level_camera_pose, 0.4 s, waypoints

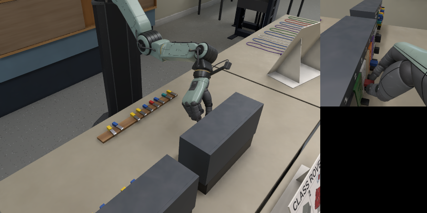R 168 631 736, 35 86 -37, -76 3 -65, 2, tips 18 42 149, 21 71 150, 8 55 76, -14 51 67. Base. Camera 754, 0 60 80, 100 0 0
R542658434535586463424503435002t500500500i500500500m500500500r500500500 B500500500

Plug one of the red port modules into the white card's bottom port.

R542658434535586463424503435008t501496500i500505500r500499500
